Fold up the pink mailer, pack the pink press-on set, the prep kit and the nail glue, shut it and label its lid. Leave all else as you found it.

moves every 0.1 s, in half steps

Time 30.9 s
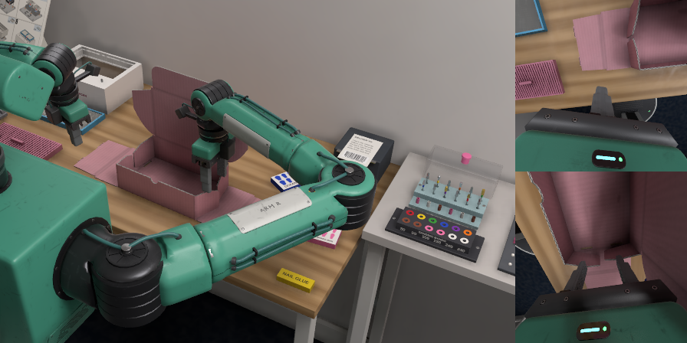C538 R485728542501600500546499589057e547677473 L404717562505599510572504431000e310668569

L504544590485458506500
L508558577488466504500
L509570561492474502500
L508570537496486502500
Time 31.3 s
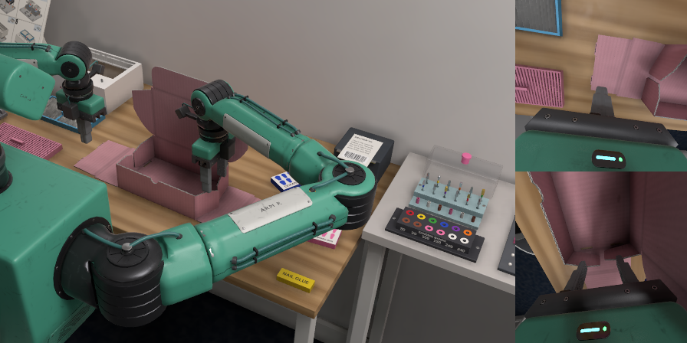C538 R485728542501600500546499589056e547677473 L405729579501600500588499452000e312675571

L507558514501496502500
L504532503e511508503
hold
L502498499
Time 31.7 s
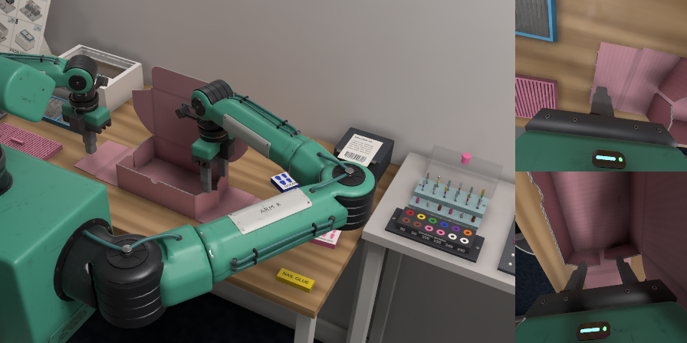C538 R485728542501600500546499589056e546678473 L406738582500600500589500454000e313677572

hold
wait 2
L502500499
L504500498
hold
